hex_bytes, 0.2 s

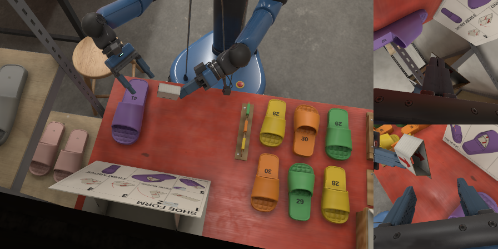R -214 894 516, 55 61 -57, -69 -4 -72, 71. L -87 934 493, -86 28 -43, 13 -70 -70, 0. Base. Camera 1097, -7 92 38, 100 7 0

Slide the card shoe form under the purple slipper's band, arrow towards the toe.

75C8C766462766D95701275072F87E7AB8B75FBFFF800800800
